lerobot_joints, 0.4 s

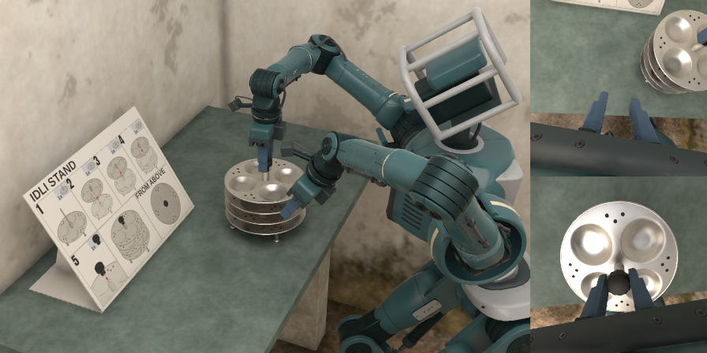R joints 120 46 -98 106 -67 97 84, 415 -191 172, 1 0 -100, -41 -91 0, 29. L joints 150 30 -120 124 -66 47 45, 384 32 197, 40 -32 -86, -62 -79 0, 32. Torso joints 249. Base. Camera 572 1268 1090, -9 -83 -55, -99 11 0
{"right_j1.pos": 119.9, "right_j2.pos": 46.3, "right_j3.pos": -98.5, "right_j4.pos": 106.3, "right_j5.pos": -67.0, "right_j6.pos": 96.8, "right_j7.pos": 83.8, "right_grip.pos": 27, "left_j1.pos": 149.8, "left_j2.pos": 29.7, "left_j3.pos": -120.3, "left_j4.pos": 123.9, "left_j5.pos": -65.7, "left_j6.pos": 47.2, "left_j7.pos": 45.5, "left_grip.pos": 29, "t1.pos": 248.8, "forward.pos": 0.0, "left.pos": 0.0, "turn_left.pos": 0.0}

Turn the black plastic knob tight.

{"right_j1.pos": 121.7, "right_j2.pos": 46.4, "right_j3.pos": -101.9, "right_j4.pos": 106.8, "right_j5.pos": -65.9, "right_j6.pos": 94.5, "right_j7.pos": 122.0, "right_grip.pos": 0, "left_j1.pos": 149.7, "left_j2.pos": 29.6, "left_j3.pos": -120.2, "left_j4.pos": 123.7, "left_j5.pos": -65.7, "left_j6.pos": 47.2, "left_j7.pos": 45.4, "left_grip.pos": 29, "t1.pos": 248.4, "forward.pos": 0.0, "left.pos": -0.1, "turn_left.pos": 0.0}
